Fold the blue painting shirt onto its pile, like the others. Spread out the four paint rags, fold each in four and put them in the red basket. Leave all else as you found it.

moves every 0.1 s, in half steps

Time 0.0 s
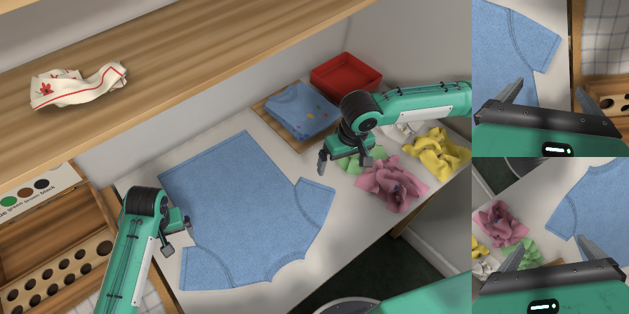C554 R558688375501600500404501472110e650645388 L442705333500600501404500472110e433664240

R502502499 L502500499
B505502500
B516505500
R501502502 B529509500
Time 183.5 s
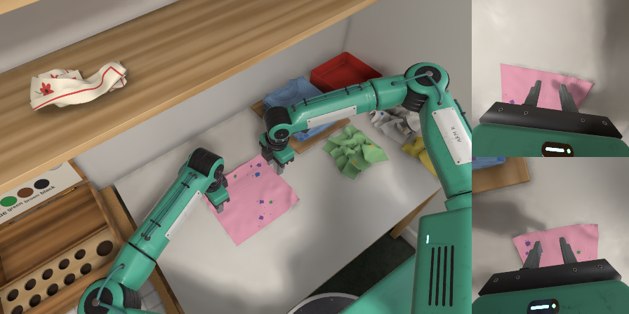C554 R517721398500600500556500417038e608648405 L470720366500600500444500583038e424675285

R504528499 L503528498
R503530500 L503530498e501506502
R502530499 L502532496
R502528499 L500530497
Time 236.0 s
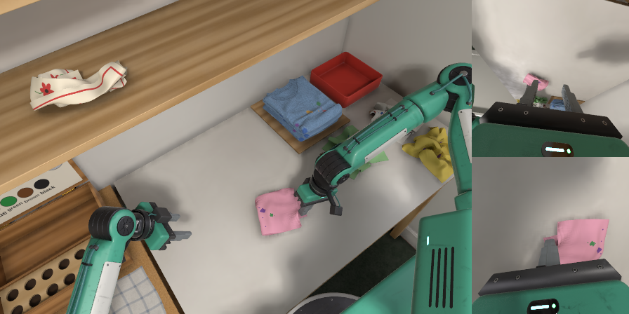C554 R535731363471595488412469463000e631650406 L452694338547582532443500582050e414676232

R491502487500504500500
R491504487500504500500
R494504487500504500500
R496502491
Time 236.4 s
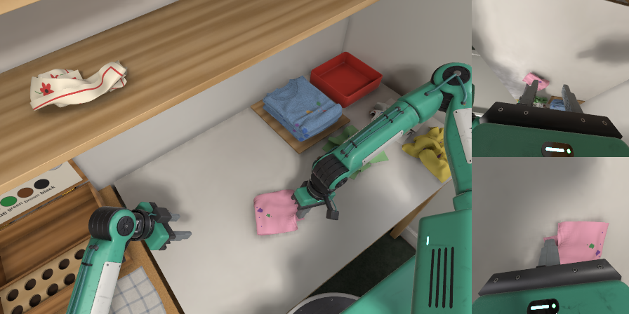C554 R532731360471595489411469466000e628650406 L452694338547582532443500582050e414676232

R497502492500502500500
R499498496
R502490499500500497500
R503480500502500496500
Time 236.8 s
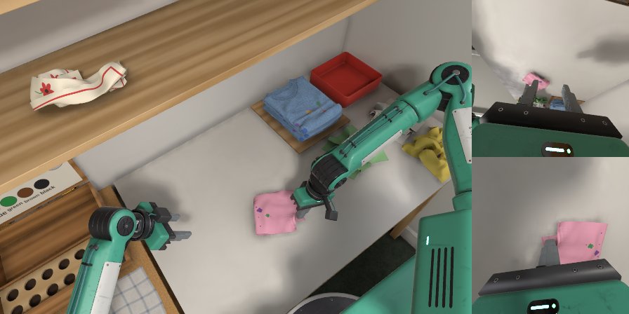C554 R532730360472596490410471466000e626649406 L452694338547582532443500582050e414676232

R504474499501500494500
R506472501501500494500
R506474501504500495500e495470493
R504478502502500496500
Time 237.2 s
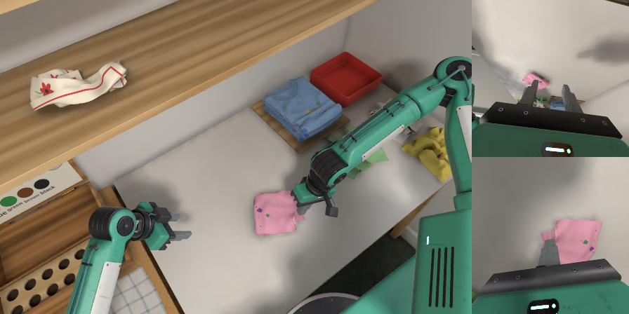C554 R533724360476597492409475466000e626645405 L452694338547582532443500582050e414676232

R503484500500500497500
hold
hold
hold
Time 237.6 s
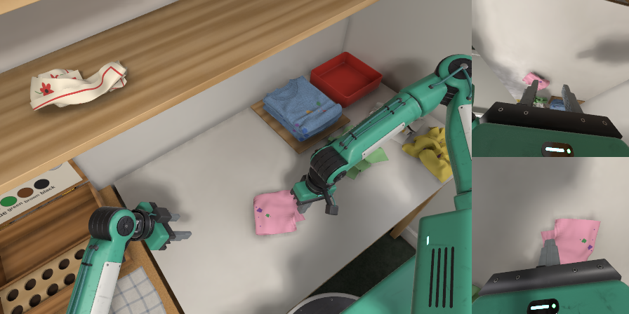C554 R533722360477597491409475466000e626643405 L452694338547582532443500582050e414676232

R497496502500506497510
R491488504501512494500
R483482510503518493500
R478478513501522492507
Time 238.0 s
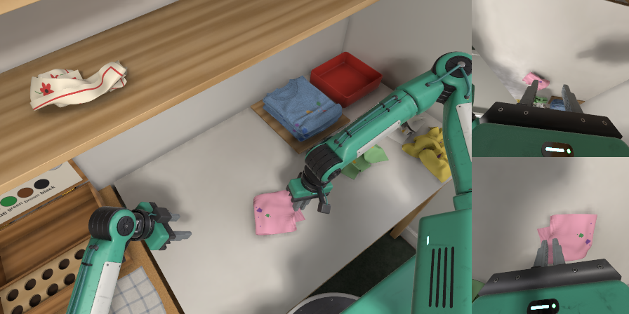C554 R530720361480598494406479473010e622640404 L452694338547582532443500582050e414676232

R474476516500526490500
R472478515502528489507
R470482514502530489500
R470486514502530489507
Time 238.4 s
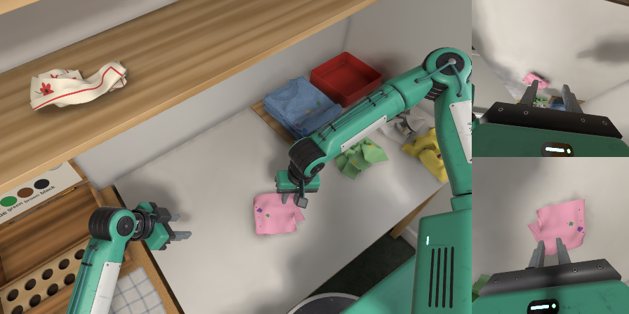C554 R523714365488599498401488496031e613635402 L452694338547582532443500582050e414676232

R472492515502530489500e455478488
R469496515500530490504e455482488
R466500514499530491500
R463504514499530491504
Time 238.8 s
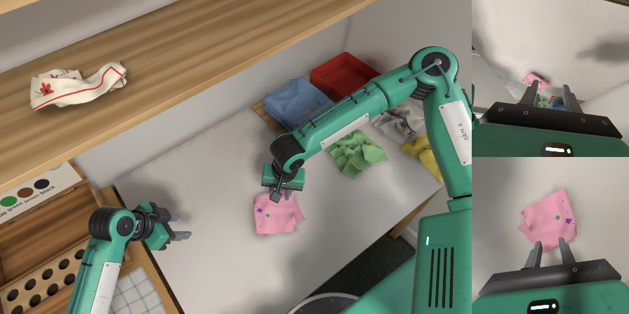C554 R517713368495600500401495516035e604632400 L452694338547582532443500582050e414676232

R460508513497530492500
R458510513498530494504
R458512513498530494500
R462514512497530492504
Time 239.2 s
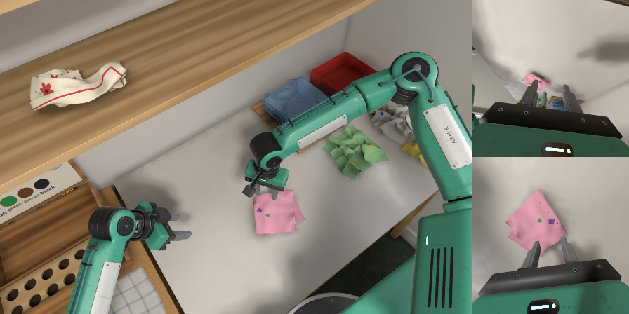C554 R506716371501600499408502540047e593634398 L452694338547582532443500582050e414676232

R470518509497530492500
R477520506498528494500
R488524504499522496500e475506493
R497532500498516497500e482506495
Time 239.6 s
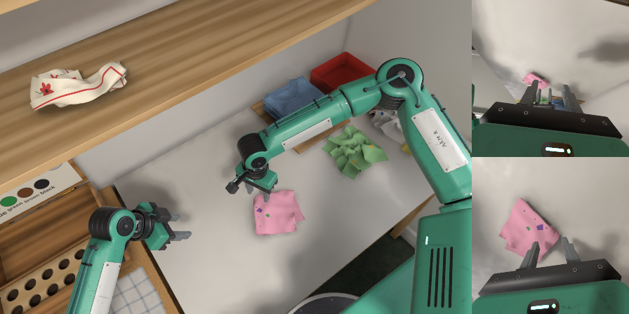C554 R502719372505600497417506555047e586636396 L452694338547582532443500582050e414676232

R502544499e487520502
R502554499500502500500
R503552498
R503538498
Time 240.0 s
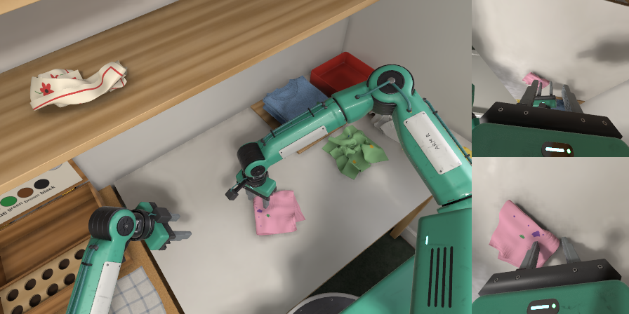C554 R502730372506600496419507558047e583641397 L452694338547582532443500582050e414676232

R503520498
hold
hold
R503502500500500500495
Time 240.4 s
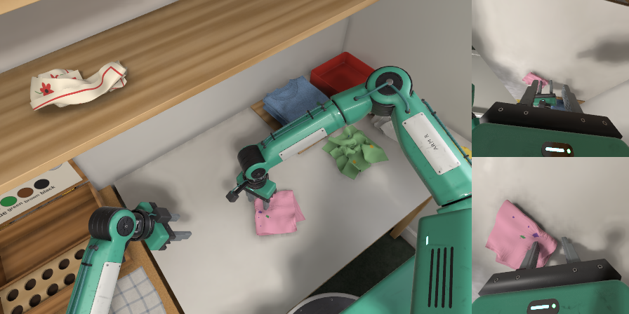C554 R502732372506600496419507558046e583642397 L452694338547582532443500582050e414676232

hold
hold
R503500498501500502494
hold
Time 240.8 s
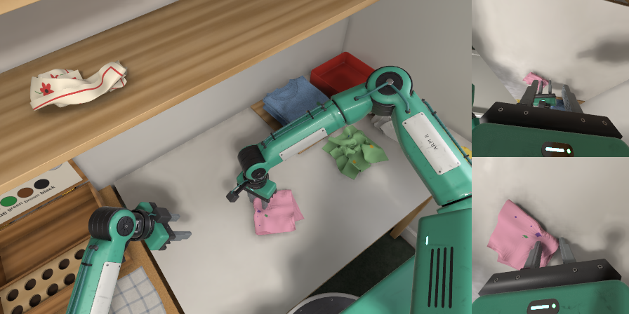C554 R502732372506600496419507558036e583642397 L452694338547582532443500582050e414676232

R503502500
hold
R503502500500500500494
hold
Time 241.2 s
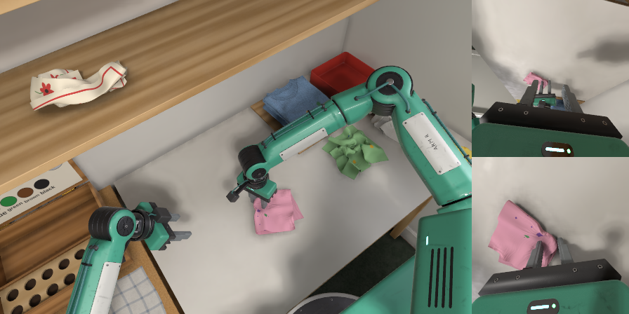C554 R502732372506600496419507558030e583642397 L452694338547582532443500582050e414676232

hold
R502502499
R502502499500500500494
hold
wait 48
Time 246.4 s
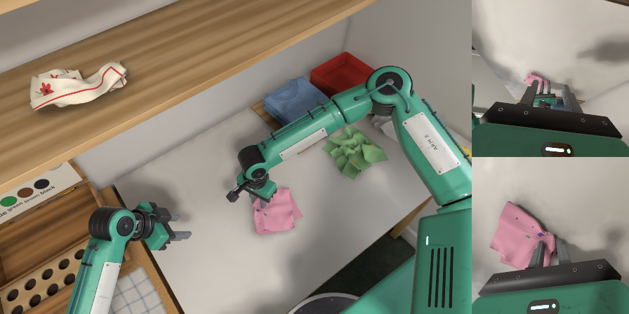C554 R502732372506600496419507558025e583642397 L452694338547582532443500582050e414676232

R502502499500500500495
hold
R503502500501500502497
R503502500
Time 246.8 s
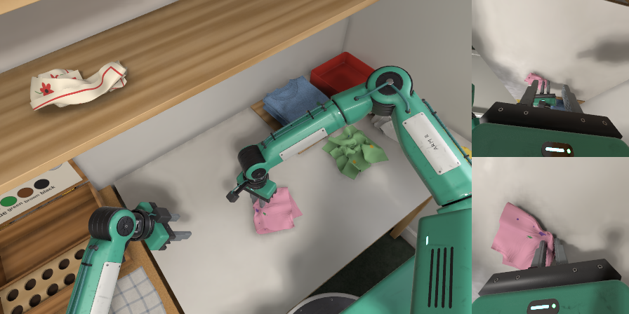C554 R502732372506600496419507558017e583642397 L452694338547582532443500582050e414676232

R503502500500500500497
hold
R502502499500500500492
R502502499500500500492
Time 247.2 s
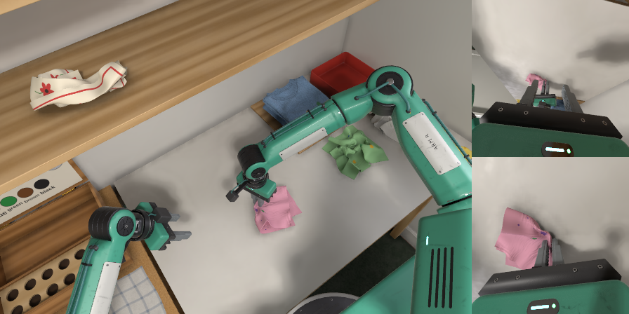C554 R502731372506600496419507558008e583642397 L452694338547582532443500582050e414676232

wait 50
R503504500
R503502500
hold
hold
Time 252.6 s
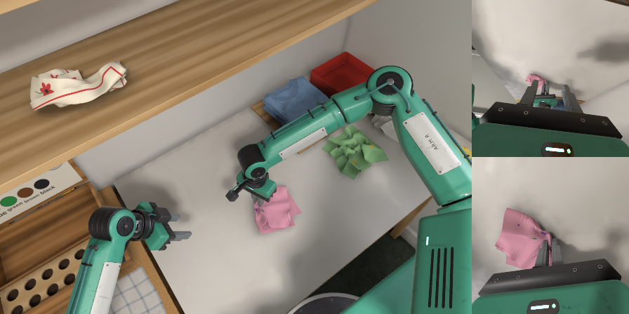C554 R502731372506600496419507558007e583642397 L452694338547582532443500582050e414676232

R504490499
R506476498499498498500
R509458496497496495500
R511444495495494493495e504472492
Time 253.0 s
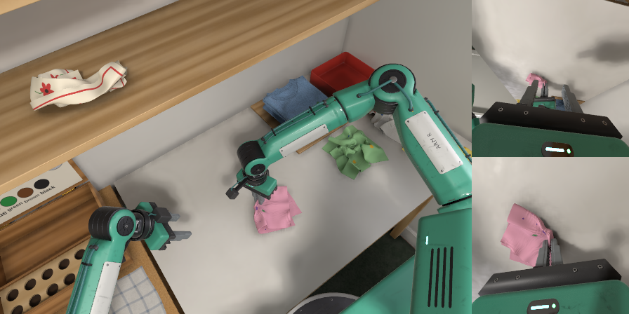C554 R503726372508600495418510557005e584640397 L452694338547582532443500582050e414676232

R514434492495494493500e509466491
R517432490495492493500e513468494
R522430489497488495500e518468495
R527432490498486497500e520466493
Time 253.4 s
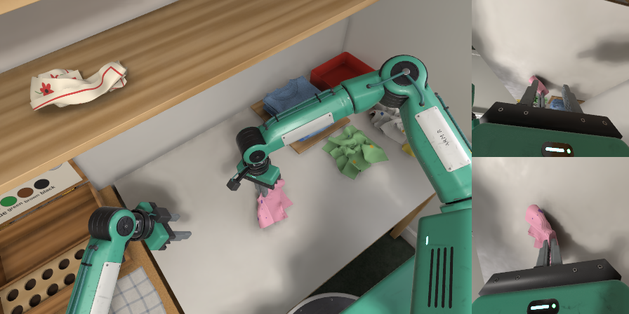C554 R506711370513599492415515551004e587633396 L452694338547582532443500582050e414676232

R530434491498486497500
R531436492498486497500
R533440494500482497500
R536446499500478497500
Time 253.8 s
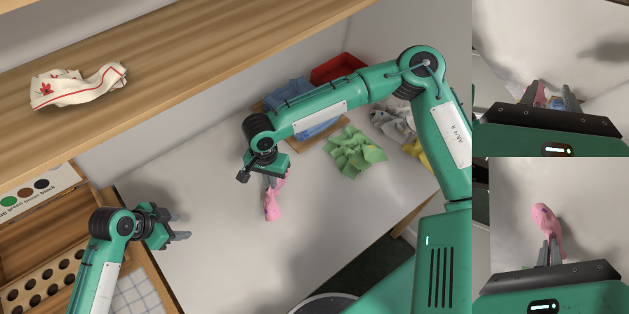C554 R512697369516599493410517541004e593626395 L452694338547582532443500582050e414676232

R538446505498472497500
R544450510498470497500
R548456515500468497500e536482499
R548464520500468497500e537484501
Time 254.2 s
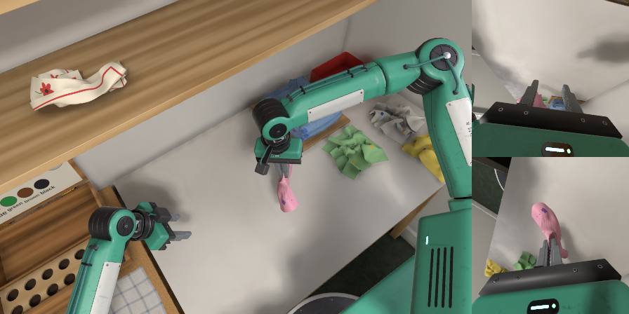C554 R520687370518598495405519523004e601622395 L452694338547582532443500582050e414676232

R548476523499468496500e535494505
R548486527500470493500e533502506
R549490531500470493500e536504506
R550492533501468494500
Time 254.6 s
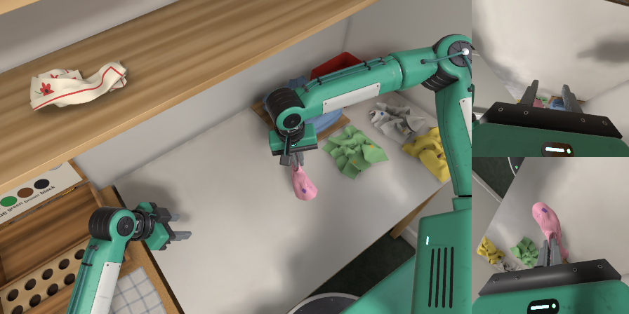C554 R531682376523597501403523498004e610622396 L452694338547582532443500582050e414676232

R550494533501470494500
R549498531501474494500
R540500526501480494500
R530500518500486497500
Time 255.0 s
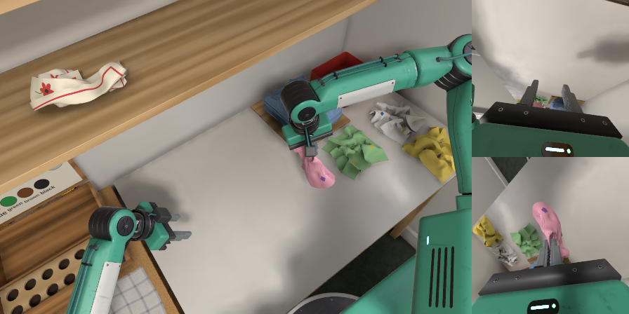C554 R540681383526596506406527479004e618624398 L452694338547582532443500582050e414676232

R516500508500492497500
hold
hold
hold
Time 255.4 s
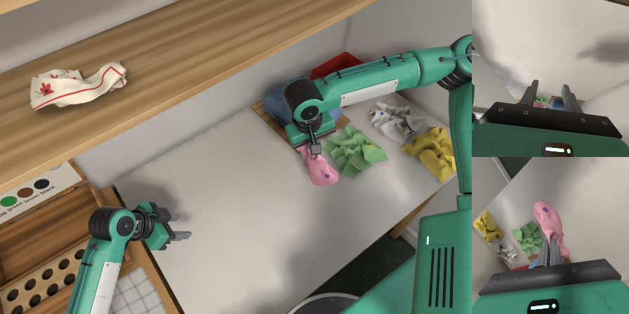C554 R542680384527596507407528476004e619624398 L452694338547582532443500582050e414676232

hold
R504512499502500499500
R506524498502500496500
R507540495501500492500
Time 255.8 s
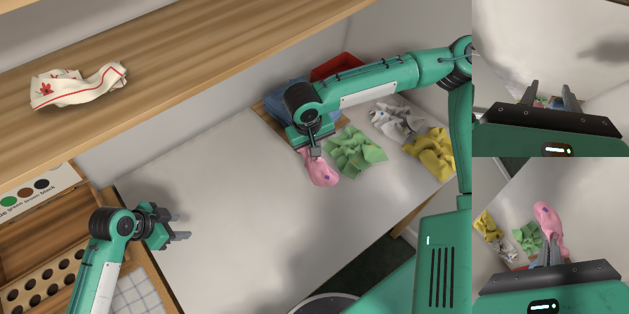C554 R542683384529596508407530477004e618625398 L452694338547582532443500582050e414676232

R507548495504500488500e472508502
R505552497504498485500e467506501
R503554498504498485500
R492554496502500486500
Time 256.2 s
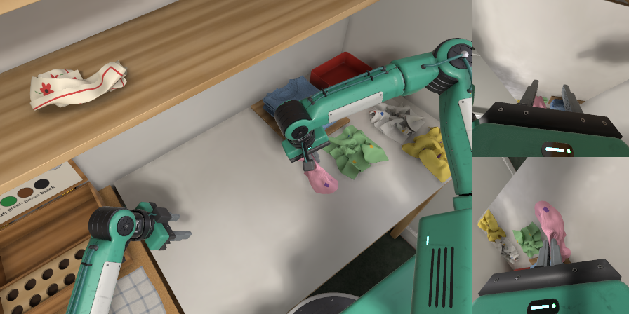C554 R543693384538592510411540477004e612627399 L452694338547582532443500582050e414676232

R480550492504500488500e441502493
R469546490501500492500e438488485
R463540489e442496487
R462540488
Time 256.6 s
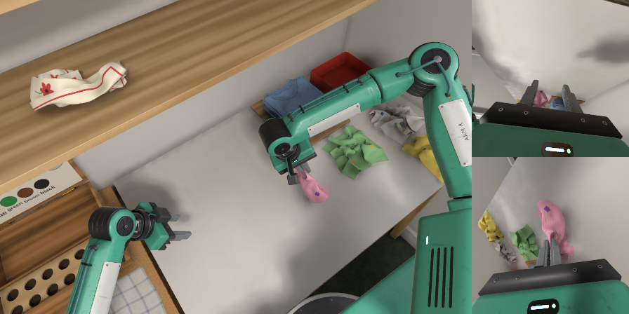C554 R536703382544589511414546478004e599627397 L452694338547582532443500582050e414676232

R460542489
R458540488501500504500
R458540488499500506500
R459540487499500506500
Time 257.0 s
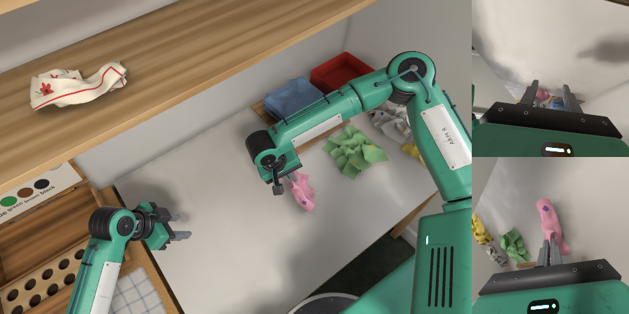C554 R527712380543590511413544477004e590633397 L452694338547582532443500582050e414676232

R458540488499500506500
R456540487497500507500
R456538487499500508500
R456538487499500508500e463520489
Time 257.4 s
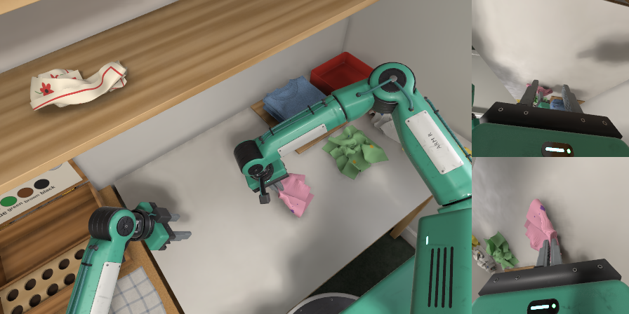C554 R517720377539592510411540477004e581639396 L452694338547582532443500582050e414676232

R455536488499500508500e467532494
R455534488499500508500e470536496
R460530489499500508500e472532495
R469522490e478520493
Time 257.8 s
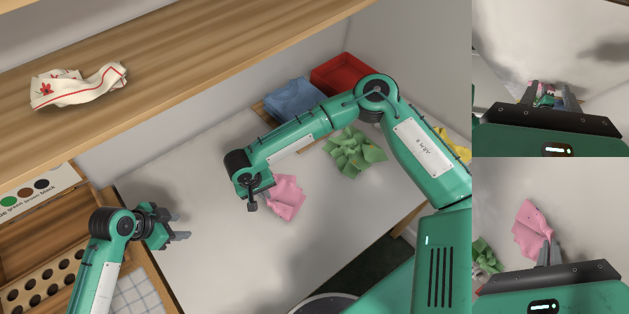C554 R508727375534594509409535477004e574645394 L452694338547582532443500582050e414676232

R477516492499500506518e484512494
R482510495
R488506496500498503519
R490502497
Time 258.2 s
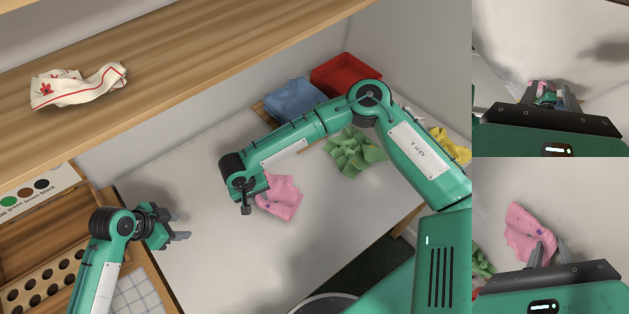C554 R503729373531595508408533476032e571648393 L452694338547582532443500582050e414676232

R492498496
R492484496500498503500
R490466497499494508504
R488448496496490515500
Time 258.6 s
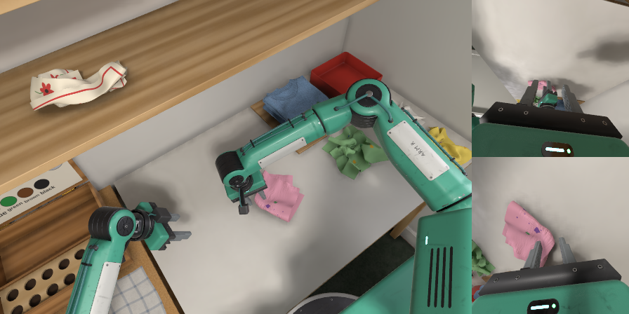C554 R501727373530595508408531475036e571646393 L452694338547582532443500582050e414676232

R488442496494484519500
R495450496493478515500
R506464498496472508500e523480505
R517472500496468505500e526480506
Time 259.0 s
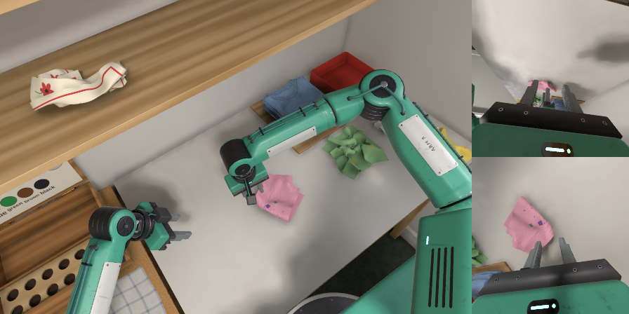C554 R499715372518598508411519459036e577641394 L452694338547582532443500582050e414676232

R527474500496468505500
R536476502496468505500
R538480502496468505500
R543484502495468503500
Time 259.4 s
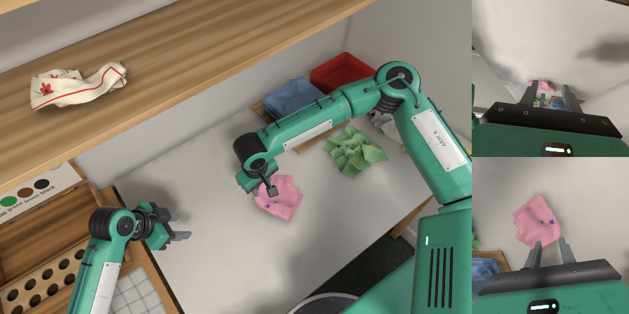C554 R504710373513599509421515440036e586639398 L452694338547582532443500582050e414676232

R544486500495470503500
R546488502498470504500
R547490504498468504500
R546492502495468503500e552498512
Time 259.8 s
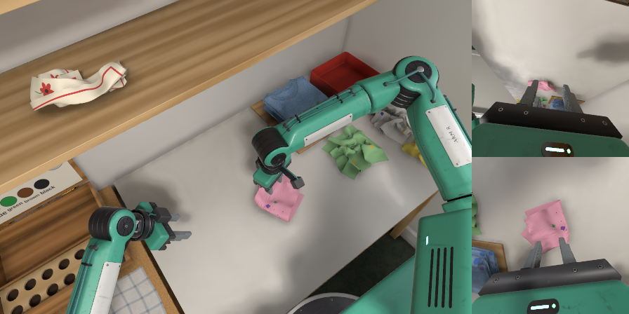C554 R515707373507599508439511421036e597639401 L452694338547582532443500582050e414676232

R543496502495468503500
R540498501497468502500
R536500502497468502500
R534500503497468502500
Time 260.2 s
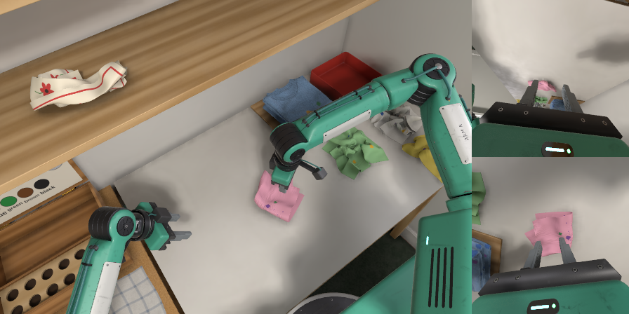C554 R522706374504600507457508410036e608640403 L452694338547582532443500582050e414676232

R532502504498468501500
R531502502497468500500
R531502502497468500500
R531502502497468500500e531502502
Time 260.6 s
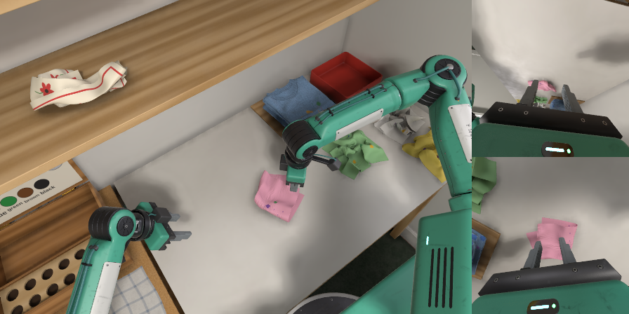C554 R529706375501600505483505402036e615643405 L452694338547582532443500582050e414676232

R531502502499468498500
R530502504500468500500
R530504504498468501500
R530504504497468500500
